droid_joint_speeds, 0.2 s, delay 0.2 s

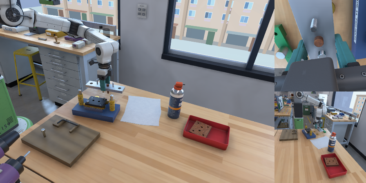R joints -77 72 99 96 -71 -83 -29, 738 190 85, 0 0 -100, 13 -99 0, 56. Torso joints 594. Base. Camera 1281 -687 667, -31 80 -51, 92 38 4

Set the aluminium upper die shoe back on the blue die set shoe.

[0.43, 0.09, -0.21, 0.19, -0.14, -0.22, -0.57, 0.51, 0.001, 0.000, 0.000, 0.00]
